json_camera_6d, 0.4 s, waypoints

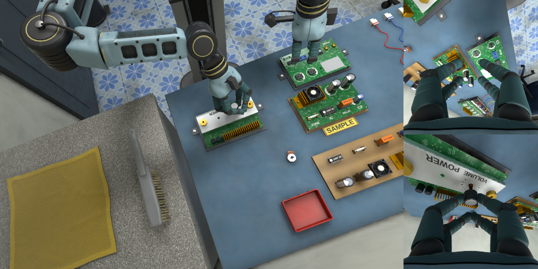R 103 -74 634, 48 60 64, 69 -71 14, 15, tips 19 -15 130, 19 16 131, -19 5 126, -19 -4 126. L 258 -209 571, 27 34 90, 18 -94 30, 28, tips 19 22 131, 19 -22 131, -19 -22 131, -19 22 131. Base. Camera 660, -14 -33 -93
{"right": {"position": [0.103, -0.074, 0.634], "rotation": [-0.537, -0.378, 0.754, 0.694, -0.706, 0.141], "gripper": 0.015, "thumb": [0.019, -0.015, 0.130], "index": [0.019, 0.016, 0.131], "middle": [-0.019, 0.005, 0.126], "ring": [-0.019, -0.004, 0.126]}, "left": {"position": [0.258, -0.209, 0.571], "rotation": [-0.946, -0.075, 0.317, 0.175, -0.937, 0.302], "gripper": 0.028, "thumb": [0.019, 0.022, 0.131], "index": [0.019, -0.022, 0.131], "middle": [-0.019, -0.022, 0.131], "ring": [-0.019, 0.022, 0.131]}, "base": [0.000, 0.000, 0.000]}

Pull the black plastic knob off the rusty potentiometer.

{"right": {"position": [0.099, -0.084, 0.606], "rotation": [-0.538, -0.378, 0.754, 0.694, -0.706, 0.141], "gripper": 0.000, "thumb": [0.019, 0.017, 0.110], "index": [0.019, -0.032, 0.090], "middle": [-0.019, -0.029, 0.097], "ring": [-0.019, 0.030, 0.096]}, "left": {"position": [0.258, -0.209, 0.571], "rotation": [-0.945, -0.075, 0.317, 0.175, -0.937, 0.302], "gripper": 0.028, "thumb": [0.019, 0.022, 0.131], "index": [0.019, -0.022, 0.131], "middle": [-0.019, -0.022, 0.131], "ring": [-0.019, 0.022, 0.131]}, "base": [0.000, 0.000, 0.000]}
